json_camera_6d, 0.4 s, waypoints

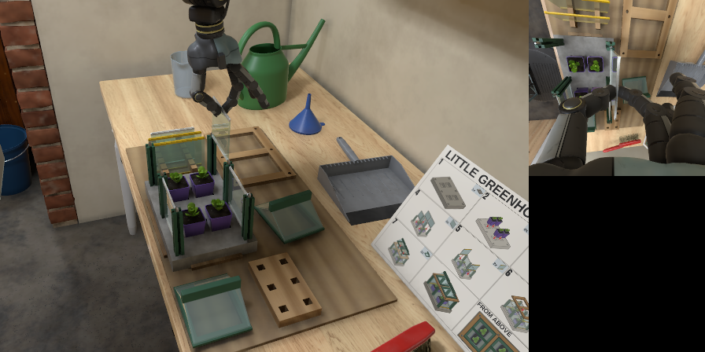R -103 -165 1103, 6 79 61, 92 -28 27, 0, tips 0 -12 175, 30 96 176, 0 9 177, -30 99 175. Base. Camera 787, 6 -82 -57
{"arm": {"position": [-0.103, -0.165, 1.103], "rotation": [-0.384, -0.549, 0.742, 0.921, -0.284, 0.267], "gripper": 0.000, "thumb": [0.000, -0.012, 0.175], "index": [0.030, 0.096, 0.176], "middle": [0.000, 0.009, 0.177], "ring": [-0.030, 0.099, 0.175]}, "base": [0.000, 0.000, 0.000]}

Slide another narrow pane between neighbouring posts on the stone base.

{"arm": {"position": [-0.109, -0.119, 1.134], "rotation": [-0.389, -0.556, 0.734, 0.918, -0.303, 0.257], "gripper": 0.000, "thumb": [0.000, 0.009, 0.164], "index": [0.030, 0.096, 0.176], "middle": [0.000, -0.024, 0.157], "ring": [-0.030, 0.099, 0.175]}, "base": [0.000, 0.000, 0.000]}
